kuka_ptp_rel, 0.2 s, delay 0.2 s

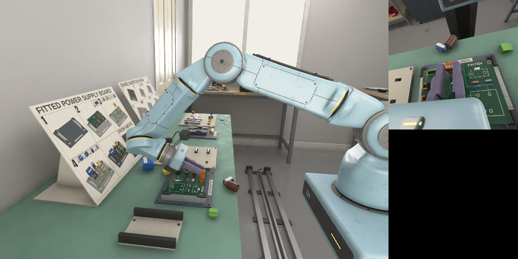R joints 12 66 11 76 -60 132 -45, 499 -67 56, -90 -1 -43, 0 100 -1, 15. Torso joints 584. Camera 433 580 383, 12 -95 -29, -99 -13 2

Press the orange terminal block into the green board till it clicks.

PTP_REL {A1 0.08, A2 0.04, A3 0.07, A4 0.28, A5 0.30, A6 -0.56, A7 0.44}
GRIP(0.0)
